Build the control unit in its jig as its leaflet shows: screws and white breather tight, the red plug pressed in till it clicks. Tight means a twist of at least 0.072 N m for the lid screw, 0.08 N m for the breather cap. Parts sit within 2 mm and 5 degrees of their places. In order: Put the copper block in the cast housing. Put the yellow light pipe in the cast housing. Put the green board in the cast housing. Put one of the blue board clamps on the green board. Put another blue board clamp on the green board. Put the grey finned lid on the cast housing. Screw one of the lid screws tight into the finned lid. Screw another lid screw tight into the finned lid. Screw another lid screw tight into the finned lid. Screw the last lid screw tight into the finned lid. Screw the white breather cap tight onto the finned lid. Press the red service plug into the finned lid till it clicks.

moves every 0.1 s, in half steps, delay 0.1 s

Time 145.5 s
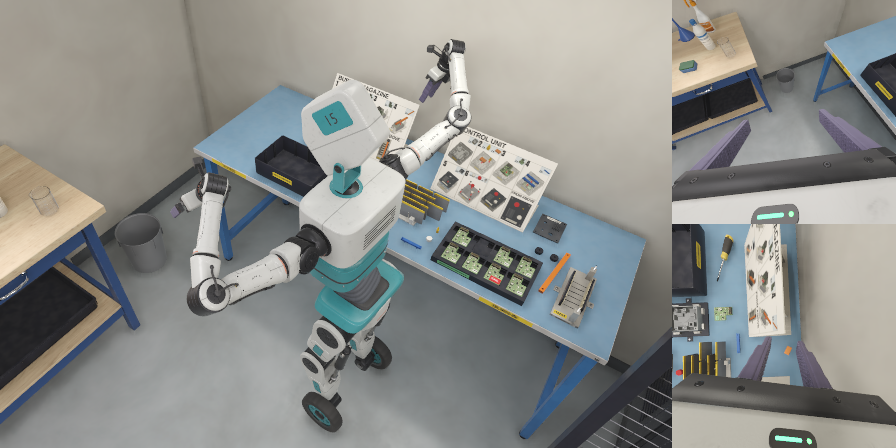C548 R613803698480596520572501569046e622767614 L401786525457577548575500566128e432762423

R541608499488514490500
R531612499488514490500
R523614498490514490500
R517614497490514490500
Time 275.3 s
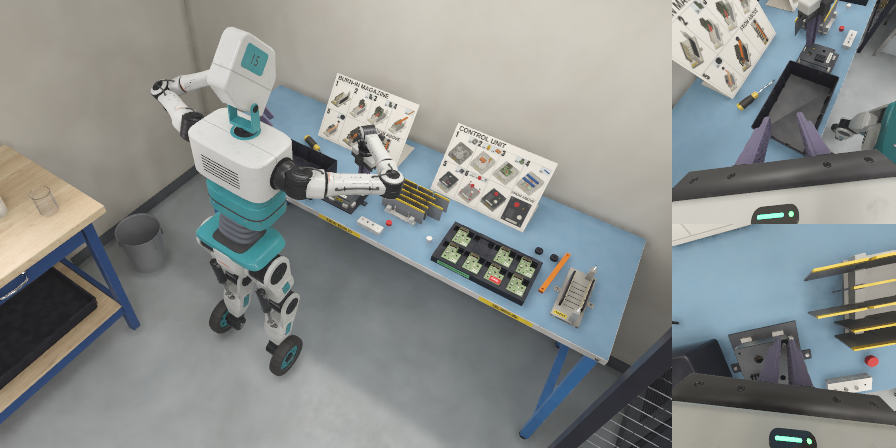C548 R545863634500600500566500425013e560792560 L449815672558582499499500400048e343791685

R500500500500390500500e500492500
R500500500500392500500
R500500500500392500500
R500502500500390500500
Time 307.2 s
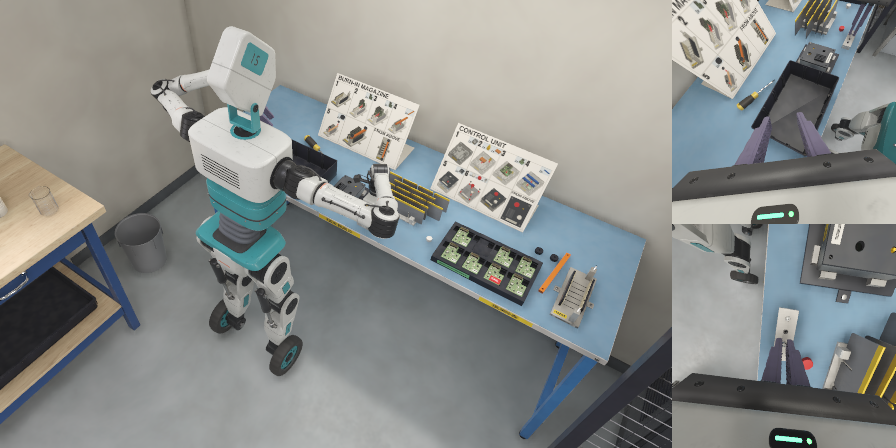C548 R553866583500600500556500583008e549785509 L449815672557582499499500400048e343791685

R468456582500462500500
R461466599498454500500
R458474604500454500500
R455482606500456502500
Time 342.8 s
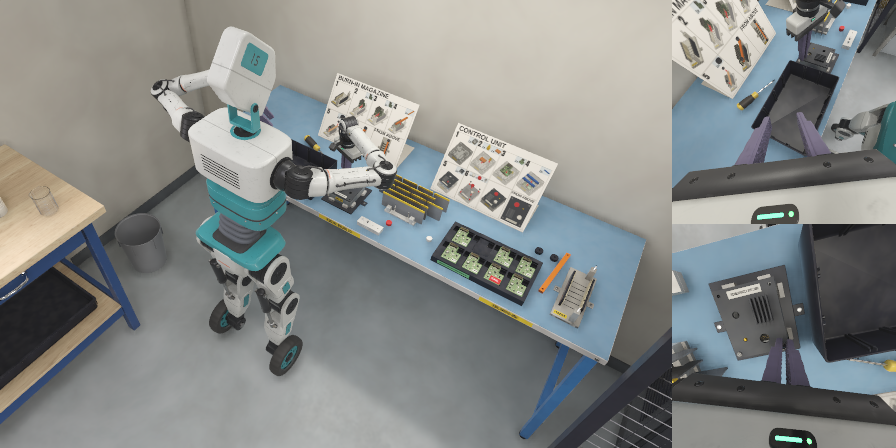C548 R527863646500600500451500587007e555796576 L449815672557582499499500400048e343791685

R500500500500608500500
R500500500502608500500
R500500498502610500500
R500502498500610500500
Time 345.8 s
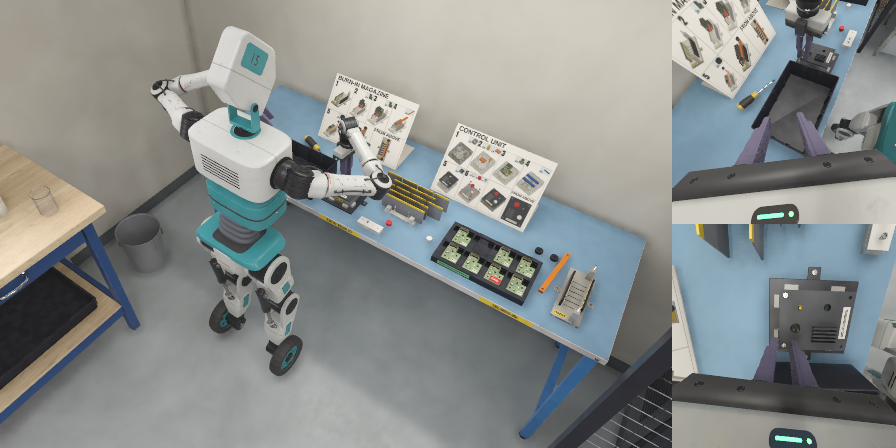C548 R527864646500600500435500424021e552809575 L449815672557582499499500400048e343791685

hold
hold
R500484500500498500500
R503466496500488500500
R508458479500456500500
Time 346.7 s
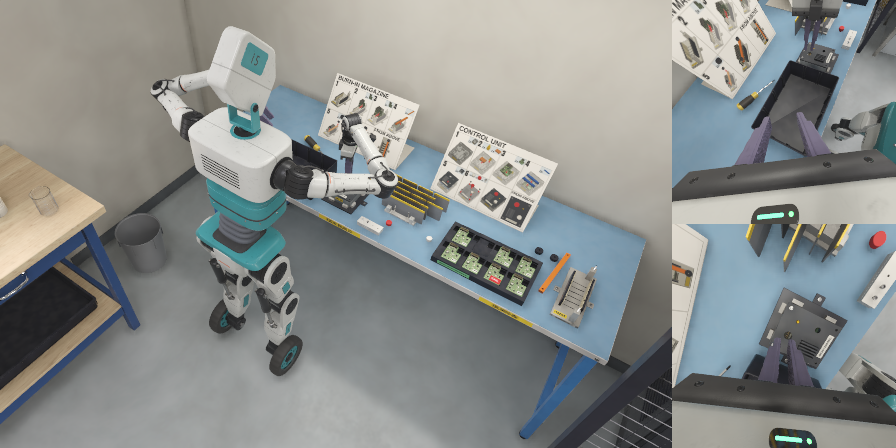C548 R530855638501600501479501402013e557801568 L449815672558582499499500400048e343791685

R523496435498408502500
R523500435498410502500
R521500437500410500500
R523502439500410500500
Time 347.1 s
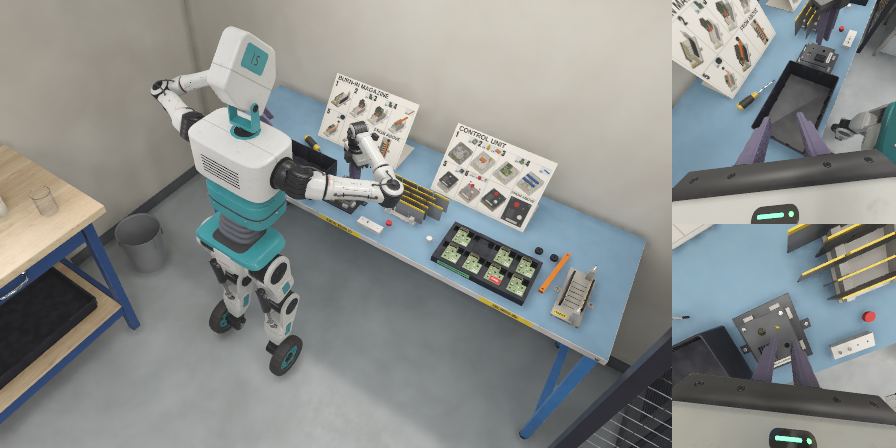C548 R535854623500600500547500412025e559797553 L449815672558582499499500400048e343791685

R523504439498412500500
R520504441498414500500
R520504441500416500500
R520506443500416500500
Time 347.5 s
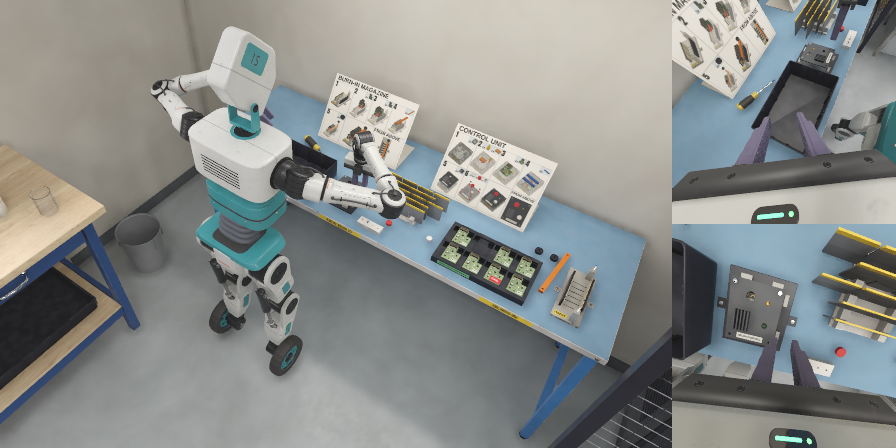C548 R540854610500600500592500461025e559794537 L449815672558582499499500400048e343791685

R520508443498416500500
R520510445498418500500
R520512445500418500500
R519516447500418500500
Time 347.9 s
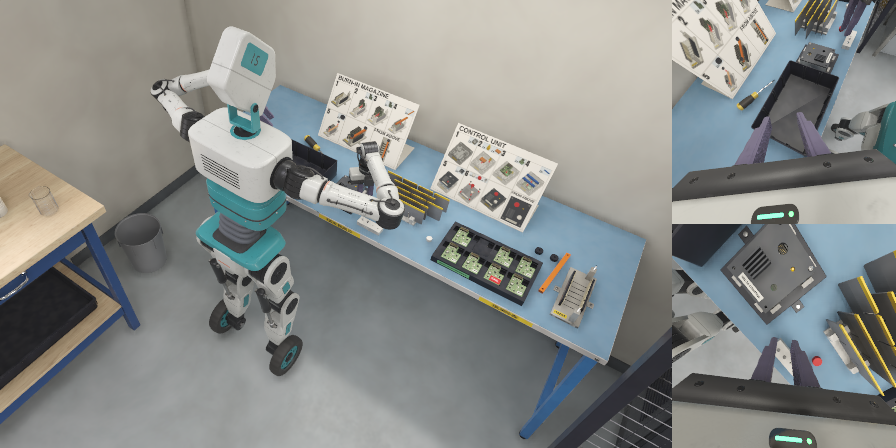C548 R545856597500600500597500523025e556790523 L449815672558582499499500400048e343791685

R519522450498422500500
R512526464498432500500
R508526479500448500500
R504518490500472500500
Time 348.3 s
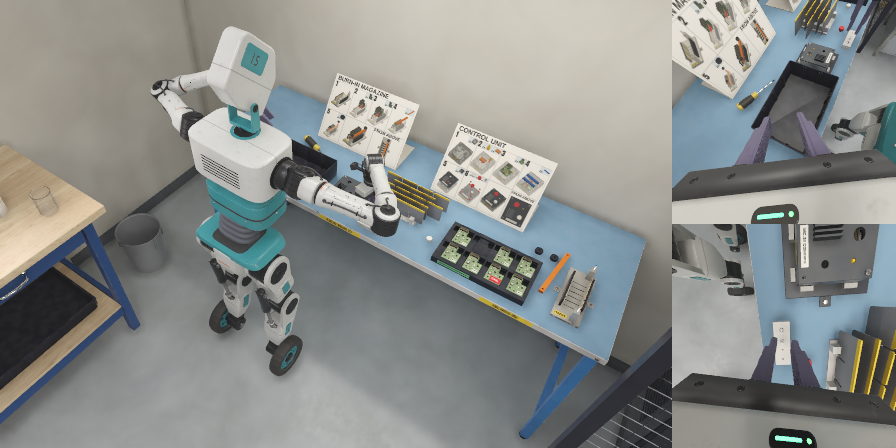C548 R548861586500600500565500576025e550786511 L449815672558582499499500400048e343791685

hold
R500500500
R500498500500500500500
hold
R500500500
R500502500
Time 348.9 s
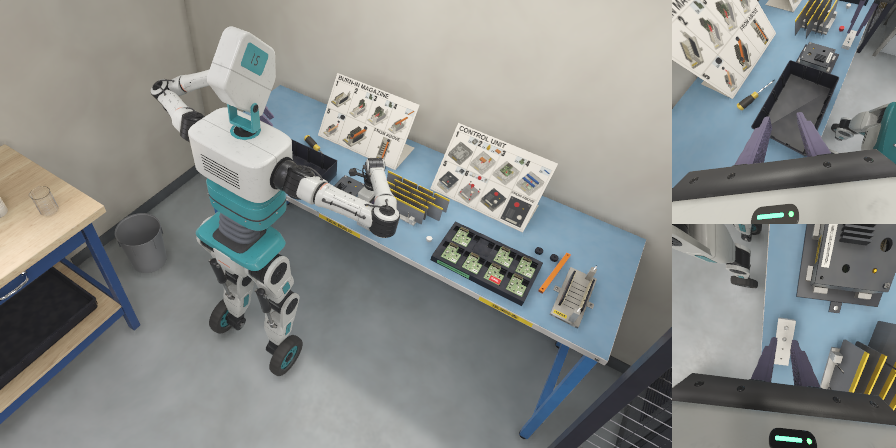C548 R549863586500600501558500581025e550785511 L449815672557582499499500400048e343791685

R500510502
R498518502
R498522502
R500522502498498500500
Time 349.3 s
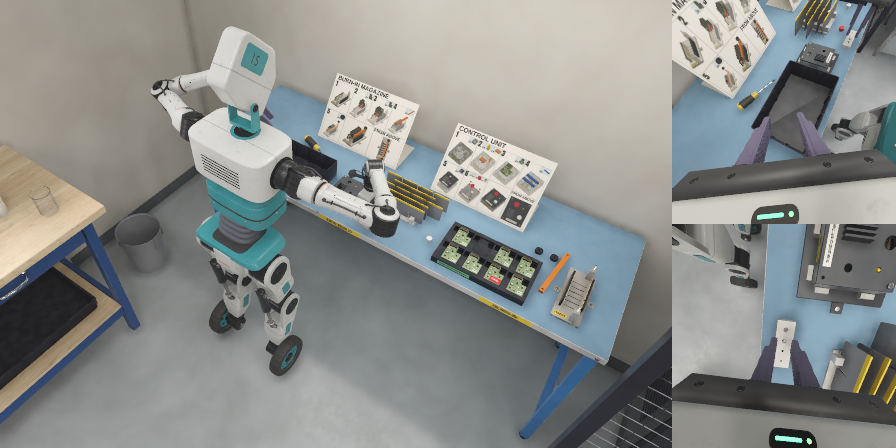C548 R548865586500600500559500581025e550786511 L449815672557582499499500400048e343791685

R500520500
R500518500
R500510500
hold
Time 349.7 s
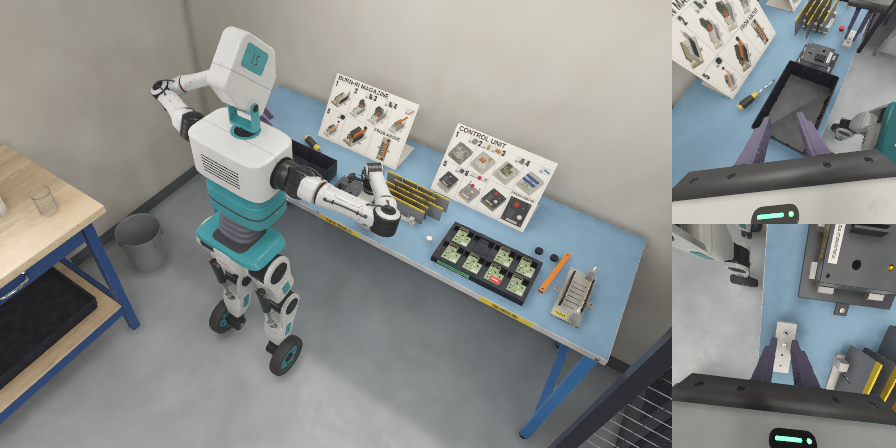C548 R548870586500600499558500582025e551787513 L449815672557582499499500400048e343791685

hold
R500500500502500500475
hold
hold
hold
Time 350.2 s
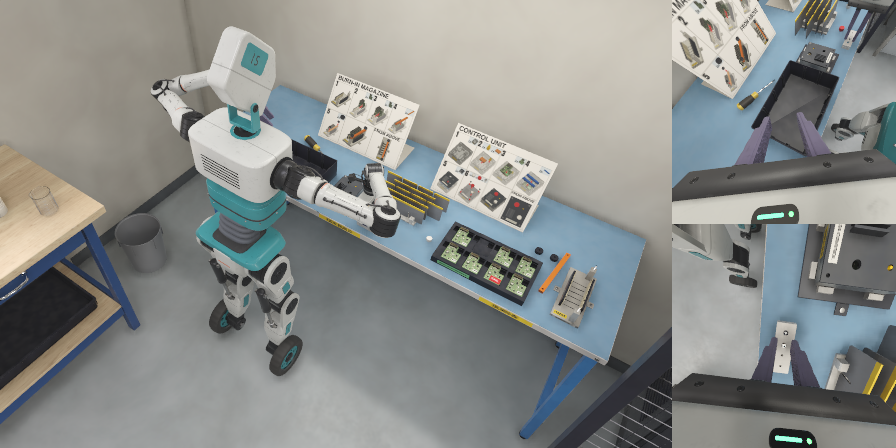C548 R548870586500600500558500582015e551787512 L449815672557582499499500400048e343791685

hold
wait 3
R500482500500496500500
R497464506500488500500
R483450526500464500500
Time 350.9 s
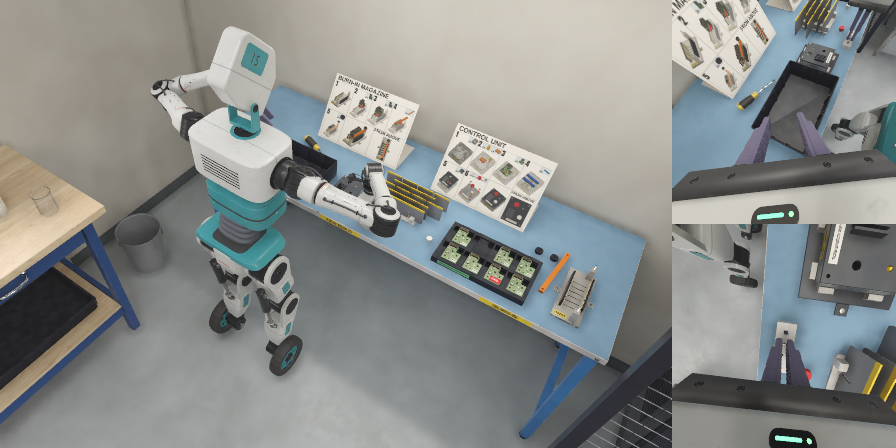C548 R548868586500600500557500582008e551787512 L449815672557582499499500400048e343791685

R468444545498440500500
R457452564498430500500e532518573
R451468573500430502500e531522589
R448482576500430500500
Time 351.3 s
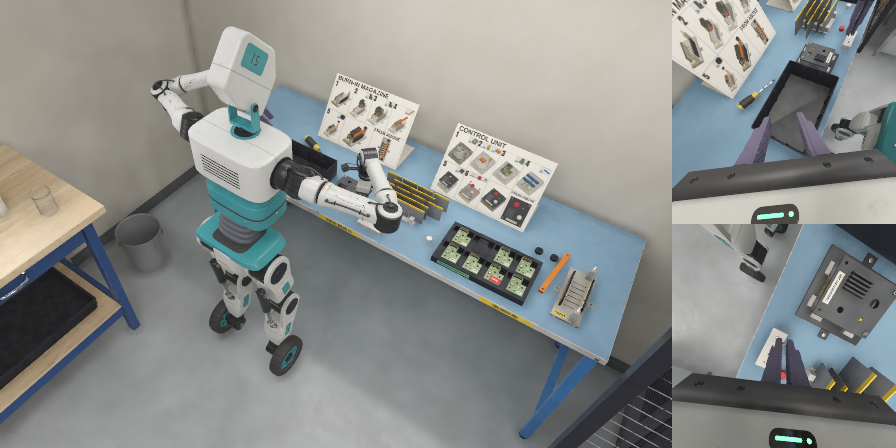C548 R542857595500600500521500598008e555789521 L449815672557582499499500400048e343791685

R447498572500432500500
R460516556500442500500
R478530533500458500500
R491522515502478500500
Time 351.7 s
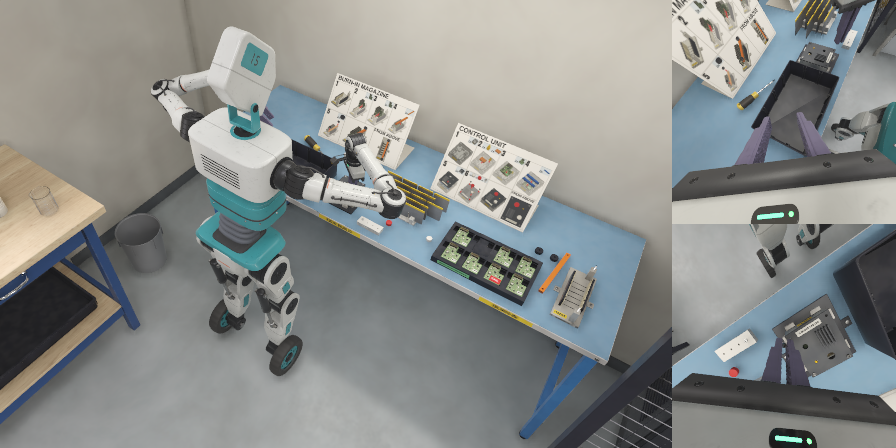C548 R532856610500600499471501596008e559795541 L449815672557582499499500400048e343791685

hold
hold
R500500498500500500500
hold
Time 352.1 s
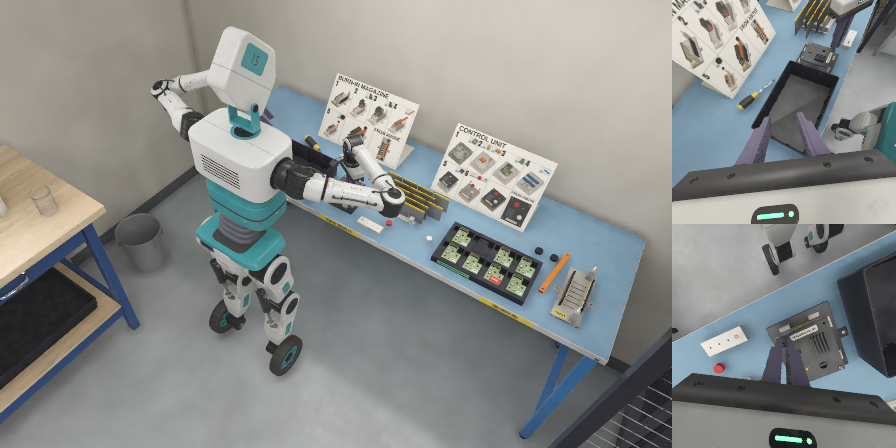C548 R531859612500600500461500592008e559797543 L449815672558582499499500400048e343791685

hold
R498504500
R498506500
R500506500
R500506500
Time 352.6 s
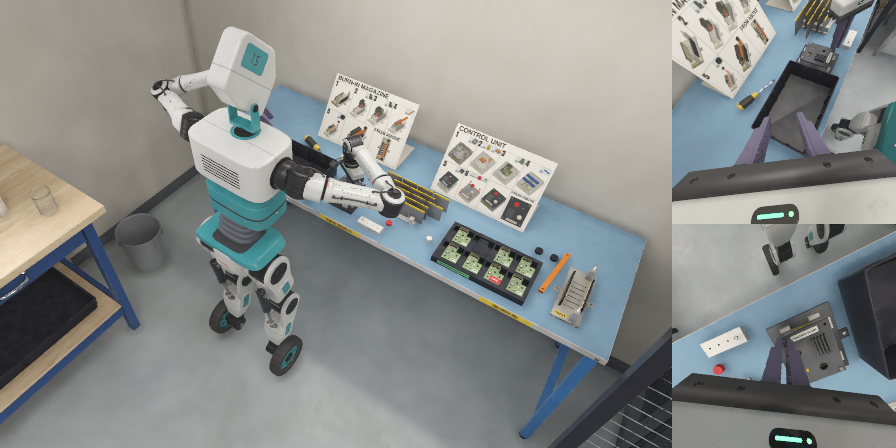C548 R530860612500600500461500592008e559797543 L449815672557582499499500400048e343791685

R500506500
R500506500
R500508500
R502506500
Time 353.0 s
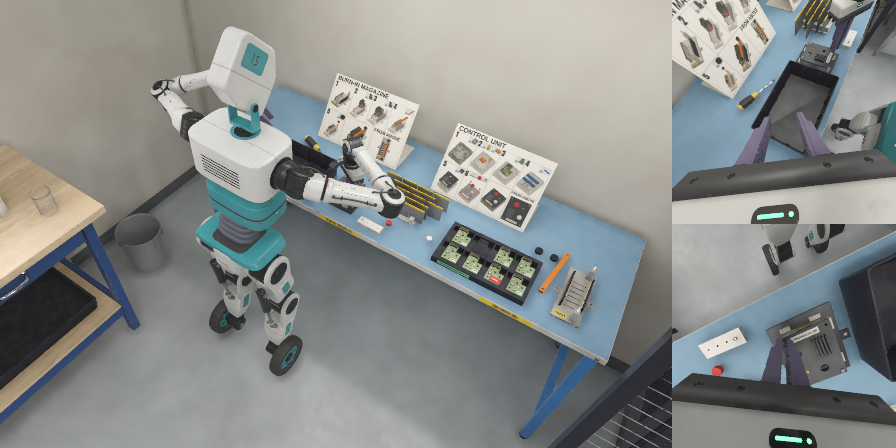C548 R530861612500600500461500592008e559798543 L449815672557582499499500400048e343791685

R502504500
R500502500
hold
hold
R500500500500484502500
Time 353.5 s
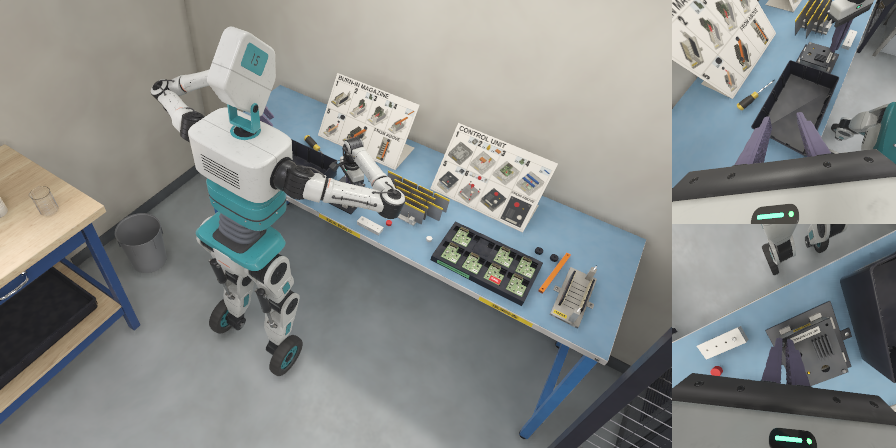C548 R530862612500600500462500592008e559798542 L449815672557582499499500400048e343791685

R500500498500466502500
R503502496500460500500
R502502498500462498500
R500502498500462500500
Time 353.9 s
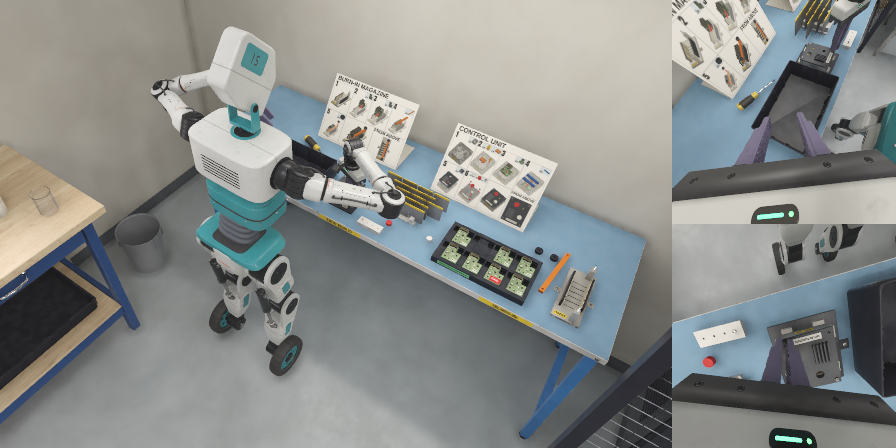C548 R531862611499600500443500582008e559798542 L449815672557582499499500400048e343791685

R500502500500462500500
R500502502500462500500
R500502502498462500500
R497502504500462500500
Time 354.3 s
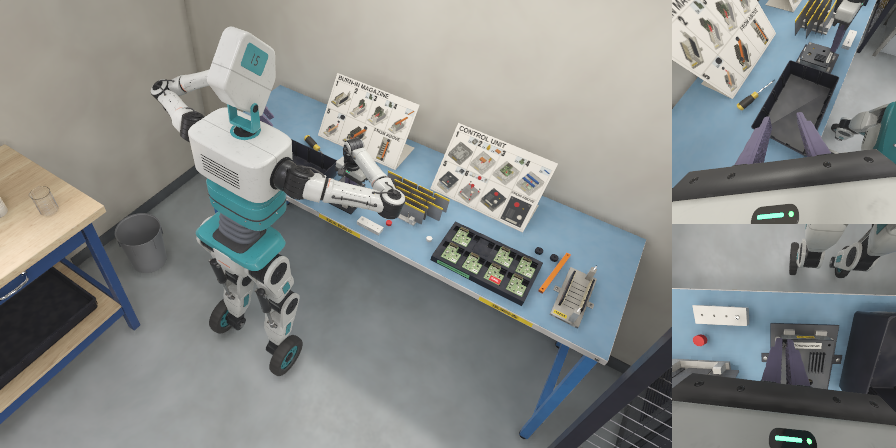C548 R531862612500600500422500562008e559798542 L449815672558582499499500400048e343791685

R497502504500462500500
R498500502500460500500
R497500504500460500500
R497500504502462500500
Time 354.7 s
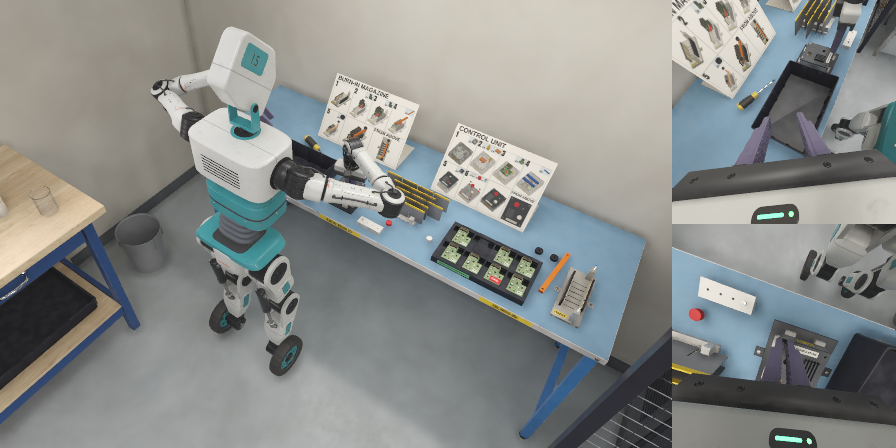C548 R530863612500600499405500533008e559798543 L449815672557582499499500400048e343791685

R499500504502462500500
R499500504502462500500
R500502502502464502500
R500504500502478500500
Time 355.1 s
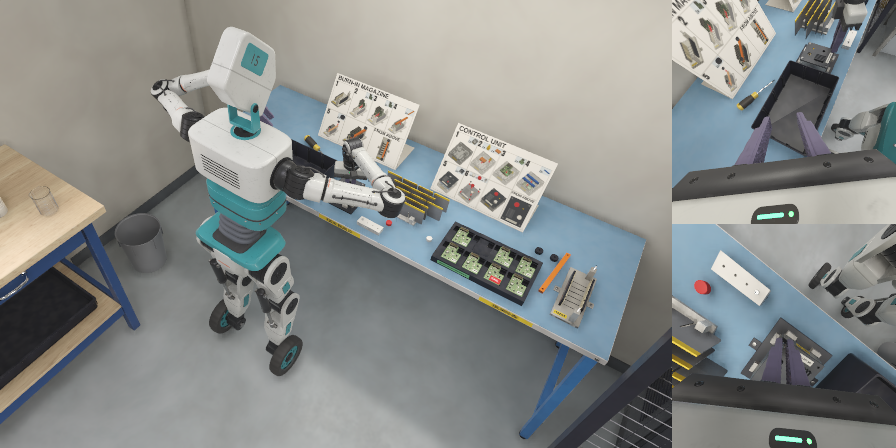C548 R530863612500600499400500507008e559798543 L449815672557582499499500400048e343791685

R500504500500494500500
R500502500e502490500
Re502490498
hold
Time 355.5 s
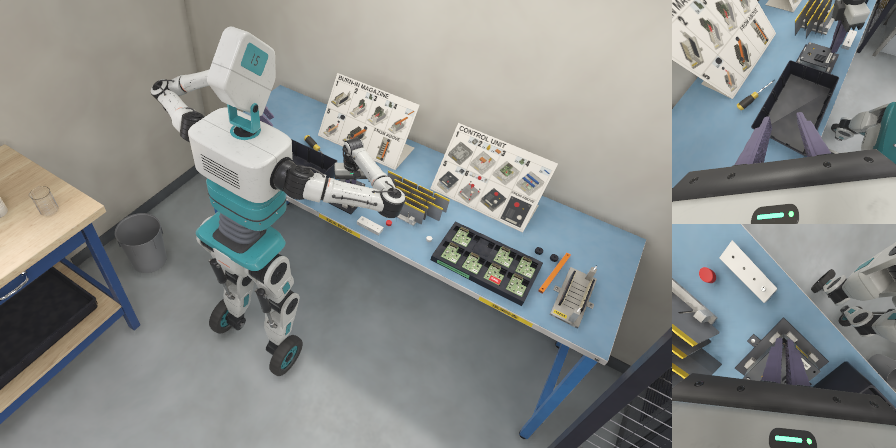C548 R530863612500600500400500497008e559797543 L449815672558582499499500400048e343791685

hold
hold
R500502500500508500500
R500502500500546500500
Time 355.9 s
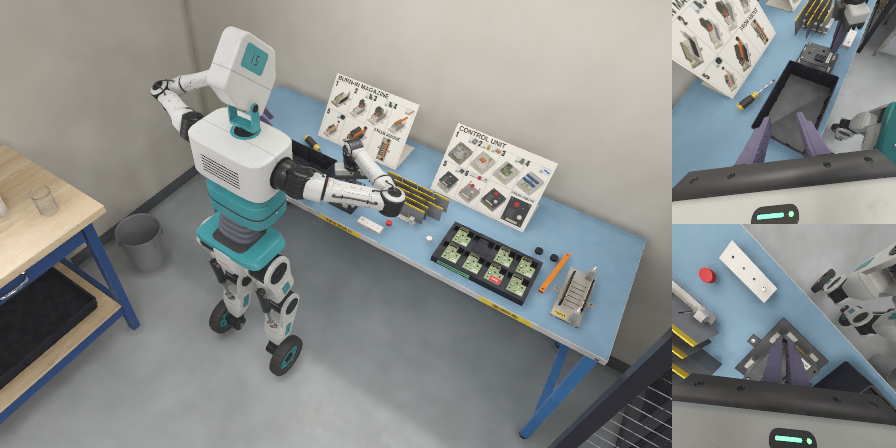C548 R530863612500600500400500498008e559796543 L449815672557582499499500400048e343791685

R500502500500588500500
R500502500500606500500
R500502500500610500500
R500502500500610500500
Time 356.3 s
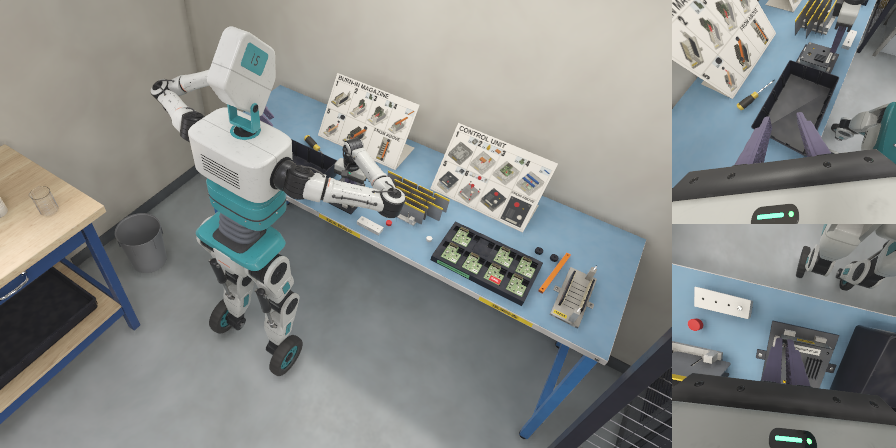C548 R530863612500600500419500559008e559797543 L449815672557582499499500400048e343791685

R500504500500610500500
R500504500500610500500
R500504498500608500500
R500504498500608500500
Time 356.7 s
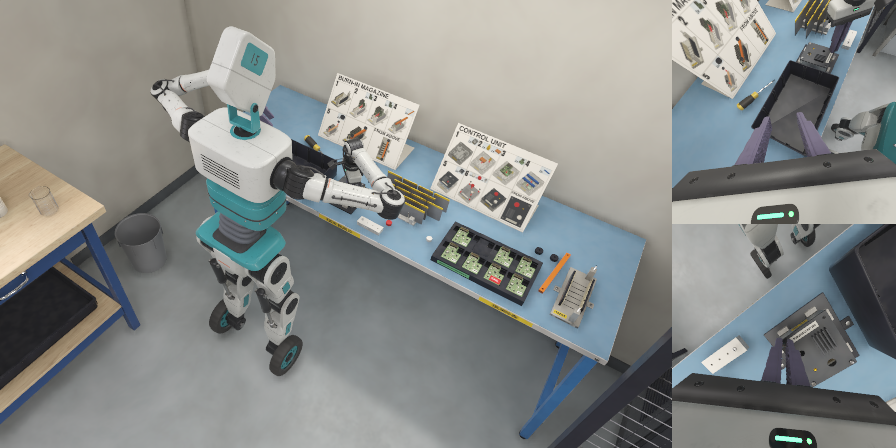C548 R530863612500600500490500600008e559799542 L449815672558582499499500400048e343791685

R500504498500610500500
R500504498498610500500e500502500
R500504498498608500500
R500504498500608500500
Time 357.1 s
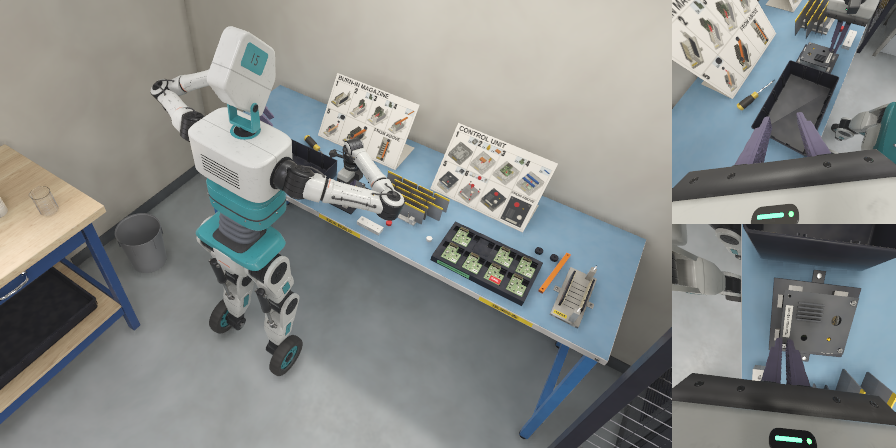C548 R530863612500600500567500574008e559800542 L449815672558582499499500400048e343791685

R500504498500610500500
R500504498498610500500
R500504498498608500500
R500504498500608500500
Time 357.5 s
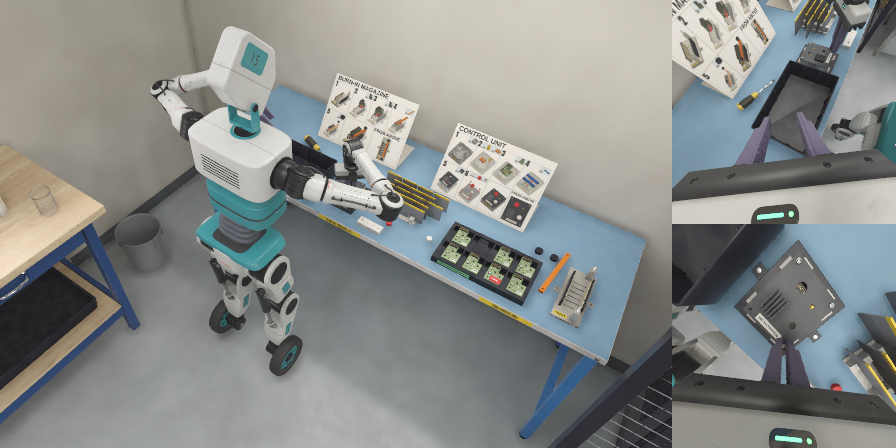C548 R530863612500600500600500500008e558801542 L449815672558582499499500400048e343791685

R500504498500608500500
R500504498500610500500e500500498
R500504498498610500500
R498504498498608500500
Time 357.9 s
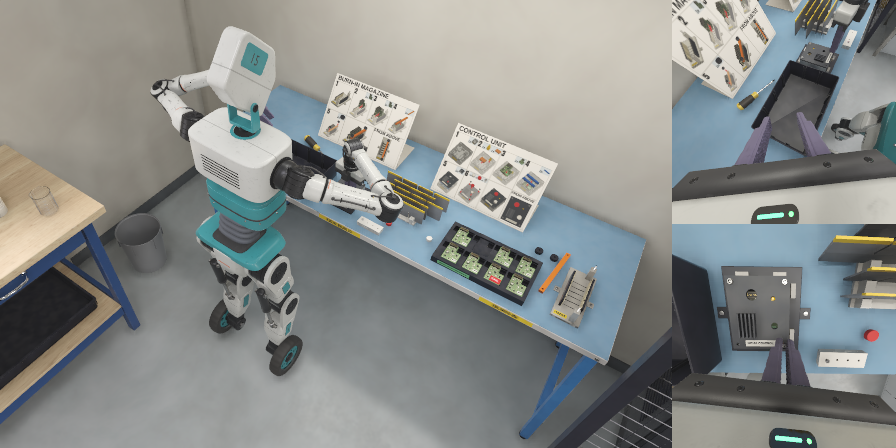C548 R530863612500600500567500426008e558802542 L449815672557582499499500400048e343791685

R498504498500608500500
R498504498500610500500
R498504498500610502500
R498504498500608502500
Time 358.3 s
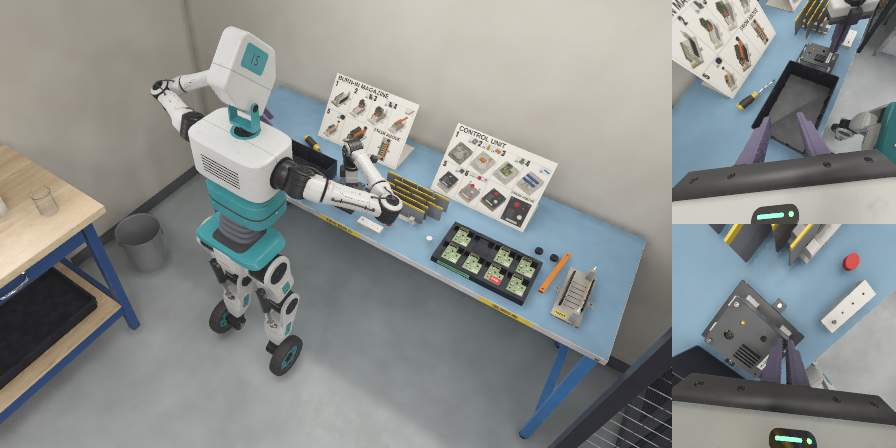C548 R530863612500600500490500401008e558804542 L449815672557582499499500400048e343791685

R498504500498600500500
R500504500498562500500
R500504500500522502500
hold
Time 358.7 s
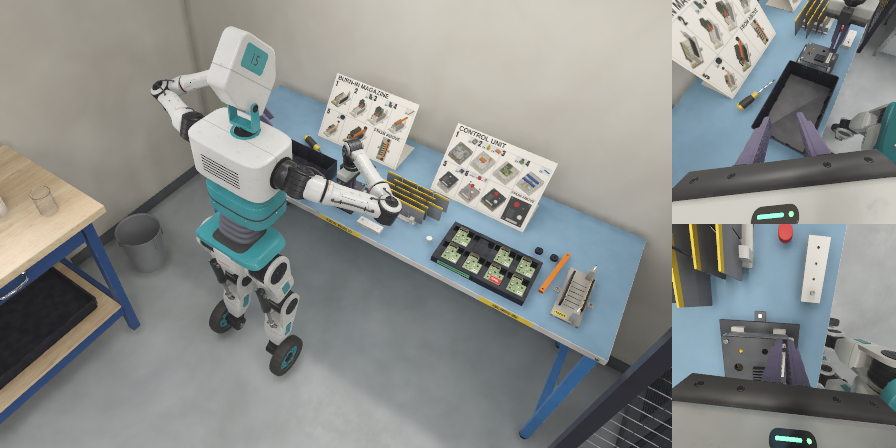C548 R530863612500600500436500423008e557806543 L449815672558582499499500400048e343791685

hold
R500504500500498500515
R500504500500498500505
hold
hold
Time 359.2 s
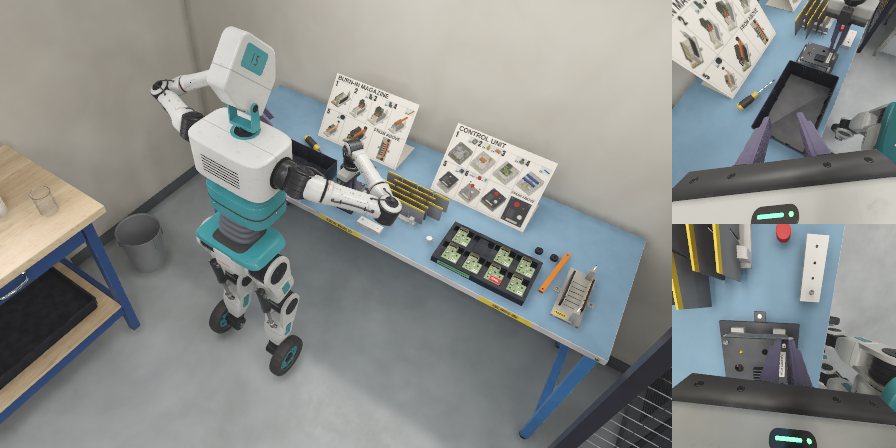C548 R530864612500600500436500423021e557806542 L449815672558582499499500400048e343791685

R500502500500474500500
R500502500500430500500
R500502500500400500500
R500502500500392500500e504486501
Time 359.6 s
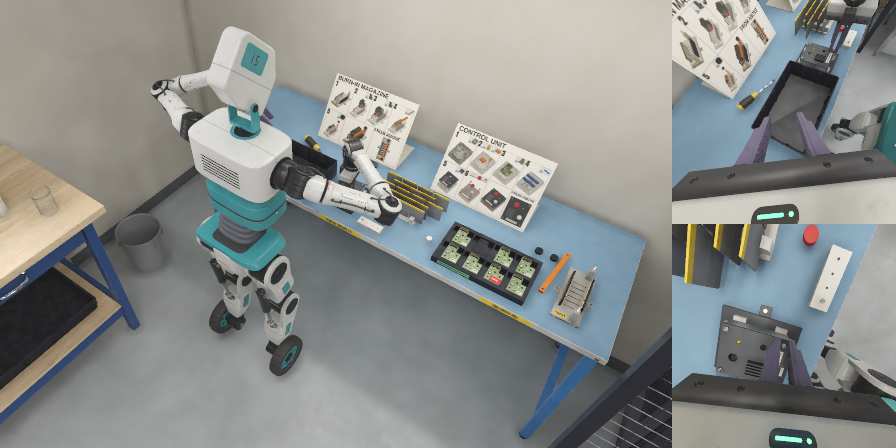C548 R530864612500600500466500406013e557806542 L449815672558582499499500400048e343791685

R500502500500390500500
R500502500500390500500
R498502498500390500500
R500502498500390500500
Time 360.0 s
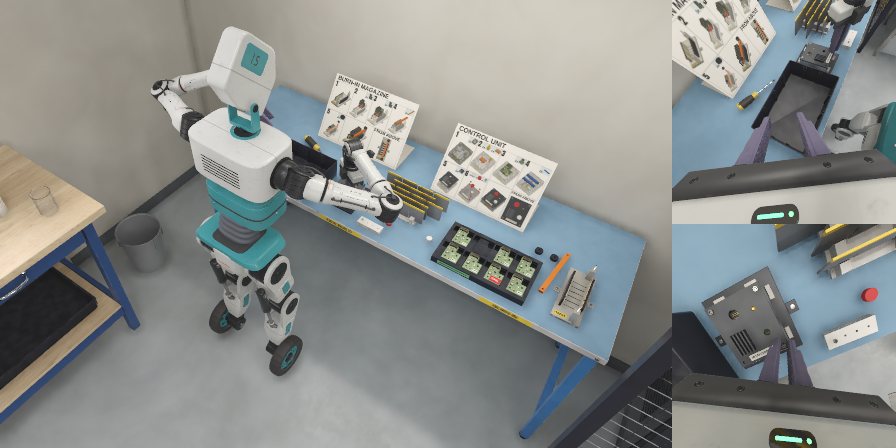C548 R530864612500600500547500412013e558803542 L449815672557582499499500400048e343791685

R500502498500392500500
R500502500500392500500
R500502500500390500500
R502502500500390500500
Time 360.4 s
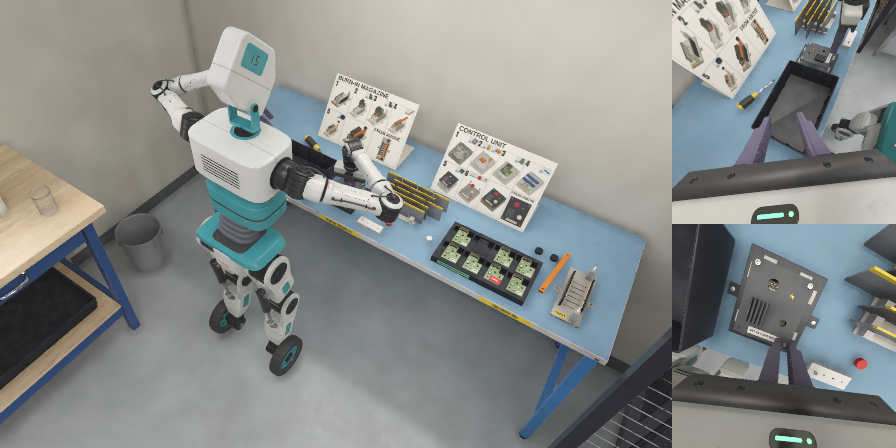C548 R530864612500600500599500486013e558802542 L449815672558582499499500400048e343791685

R502502500500392500500
R500502500500392500500e502488502
R500502502500390500500
R500502500500390500500
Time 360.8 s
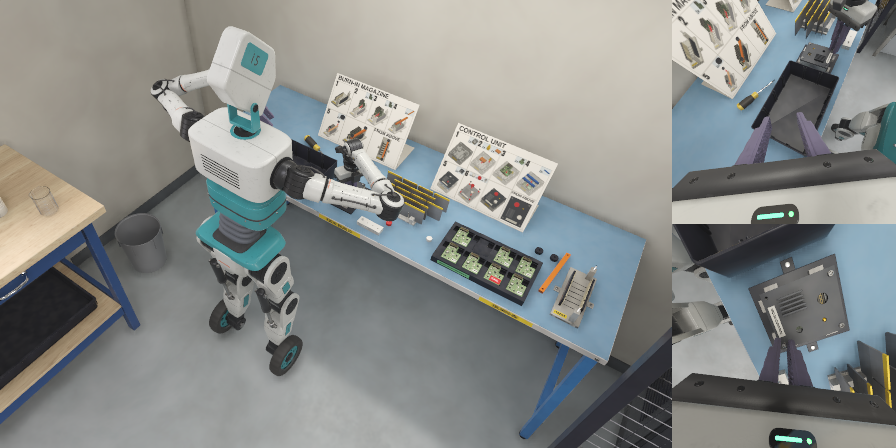C548 R530864612500600500577500564013e559800542 L449815672558582499499500400048e343791685

R500502498500390500500
R500502498500390500500
R500502500500392500500
R502502500500392500500
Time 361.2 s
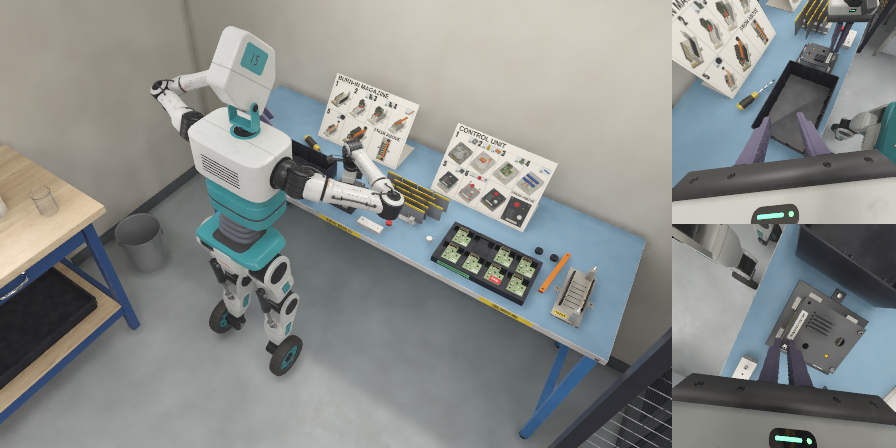C548 R530864612500600500514500599013e559799542 L449815672558582499499500400048e343791685

R502502500500390500500
R502502502500390500500
R502502502500392500500
R500502502500392500500
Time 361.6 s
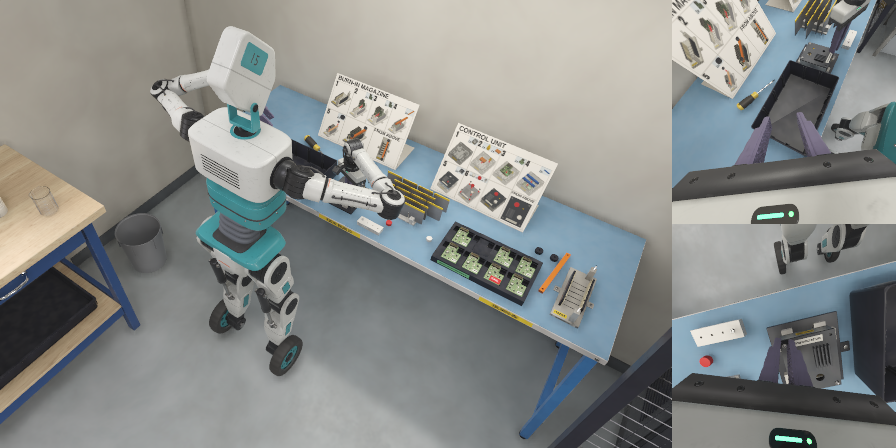C548 R530864612500600500436500577012e559799542 L449815672558582499499500400048e343791685

R500502500500390500500e502490502
R500502502500390500500
R500504500500416500500
R500506500500460500500
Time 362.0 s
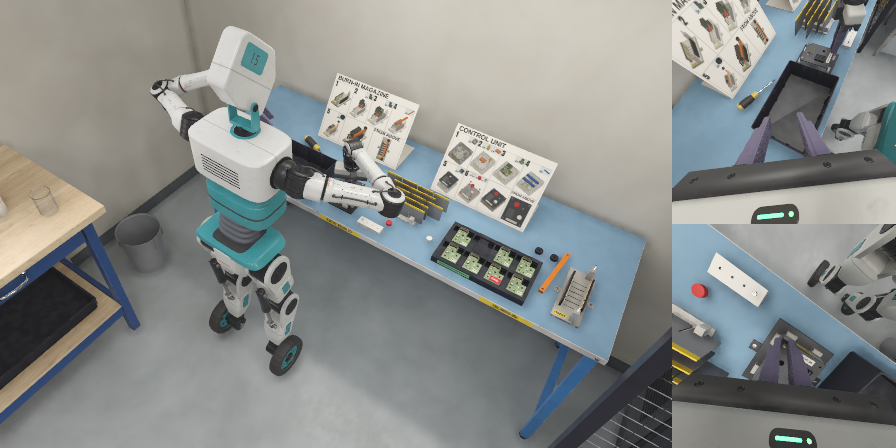C548 R530864612500600500400500507013e559797542 L449815672558582499499500400048e343791685

hold
R500508498
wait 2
R500504498
R500500498500500500487
hold
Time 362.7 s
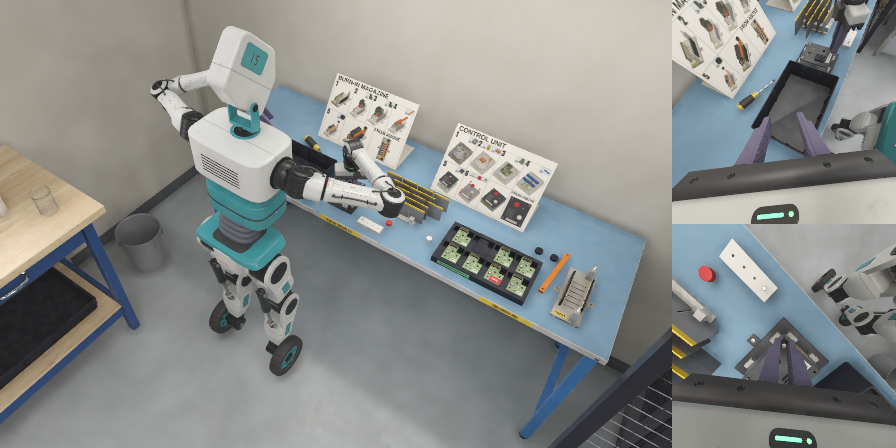C548 R530864612500600500400500497013e559797542 L449815672557582499499500400048e343791685

hold
hold
R500498500498508500500
R500500500498548500500
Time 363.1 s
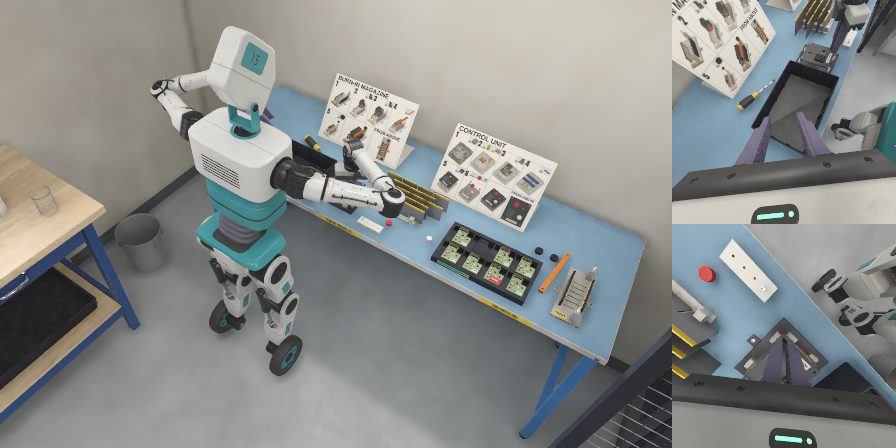C548 R530864612500600500400500497008e559797542 L449815672557582499499500400048e343791685

R500500500500588500500
R500500500500606500500
R500500500500610500500
R500500500500610500500
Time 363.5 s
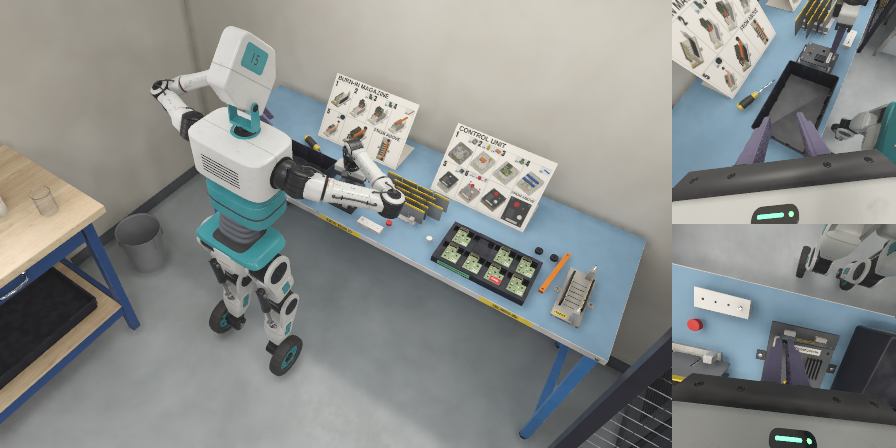C548 R530864612500600500419500559008e559798542 L449815672558582499499500400048e343791685

R500500500500608500500e500500502
R500500500500608500500
R500500500500610500500
R500500500500610500500
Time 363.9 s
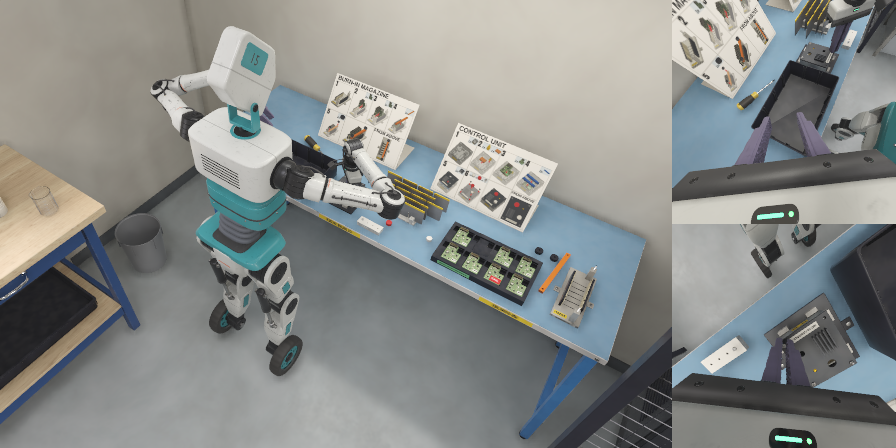C548 R530864612500600500489500599008e559799542 L449815672557582499499500400048e343791685

R500500500500610500500
R500500500500608500500
R500500500500608500500
R500500500500610500500e500500500
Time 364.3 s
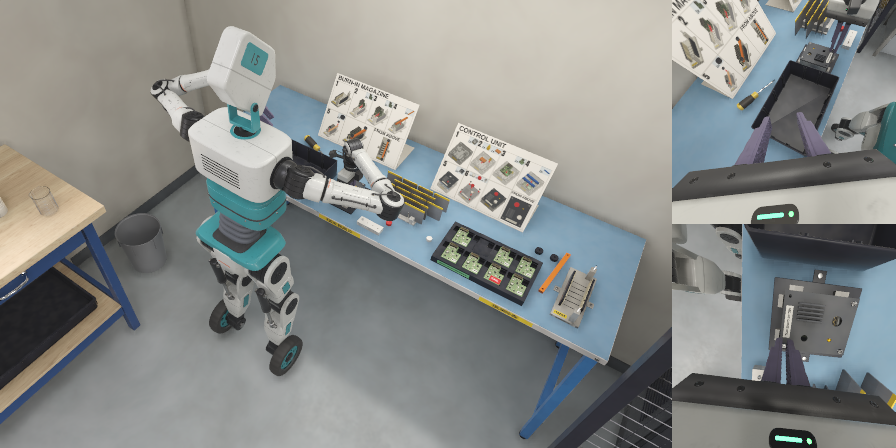C548 R530864612500600500567500575008e558800542 L449815672557582499499500400048e343791685

R500500500500610500500
R500500498500610500500
R500500498500610500500
R500500500500608500500
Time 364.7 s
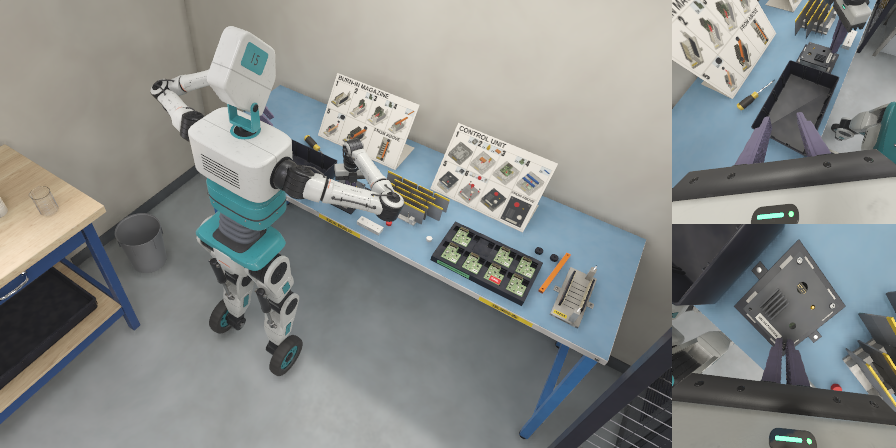C548 R530864612500600500600500500008e558801542 L449815672558582499499500400048e343791685

R500500500500608500500
R500500500500608500500
R498500500500610500500e500502502
R498500500500610500500
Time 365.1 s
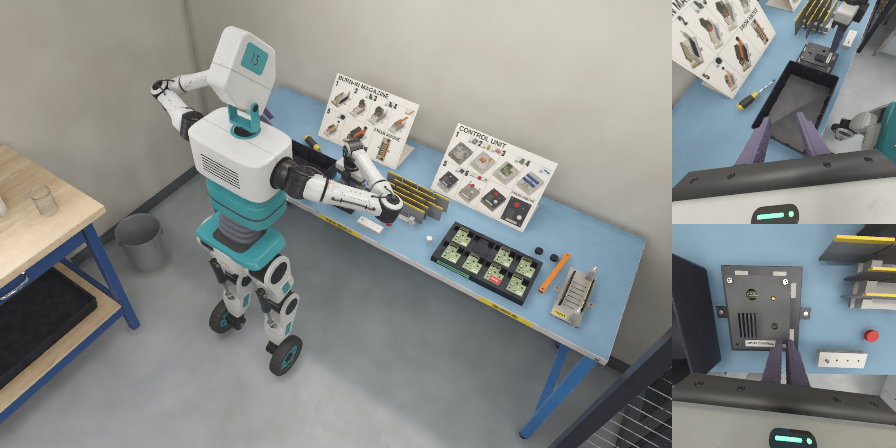C548 R531864612500600500567500426008e558803542 L449815672557582499499500400048e343791685

R498502500500608500500
R498502500500608500500
R498502500500610502500
R498502500500610500500
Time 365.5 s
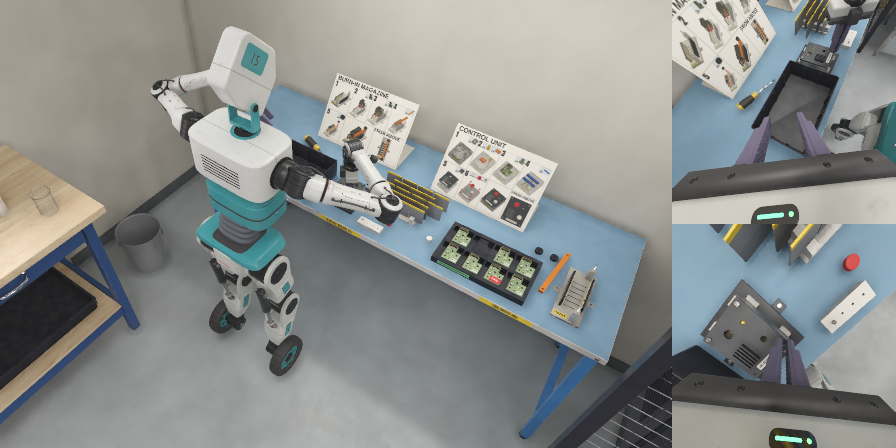C548 R531864612500600500480500402008e557805542 L449815672557582499499500400048e343791685

R498502500500602500514
R498502500500562500505
R498502500500520500500
hold
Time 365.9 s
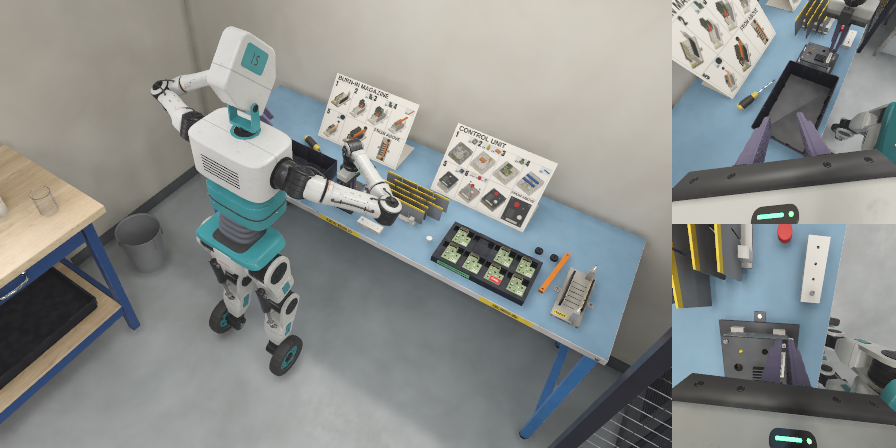C548 R530864612500600500436500423020e557806542 L449815672557582499499500400048e343791685

R500502500
R502502502500500500500
R502502502500492500500
R502502500500454500500e502490500
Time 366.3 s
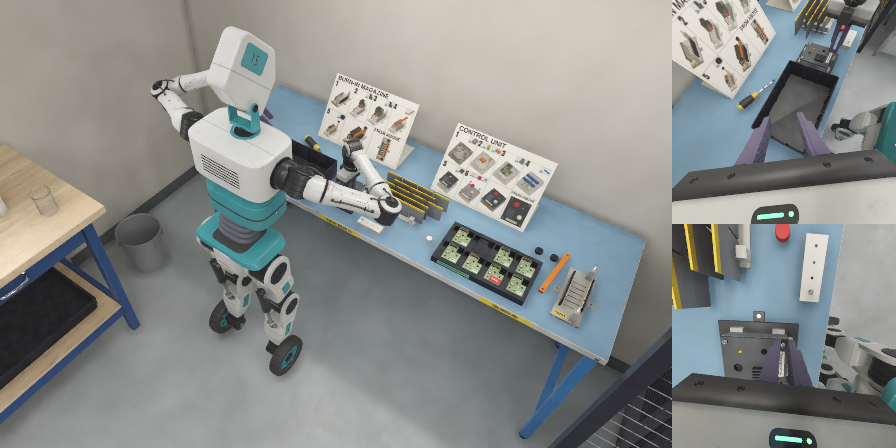C548 R530864612500600500437500423012e557806542 L449815672558582499499500400048e343791685

R502502500500412500500
R500502500500394500500
R500500500500390500500
R500500500500390500500
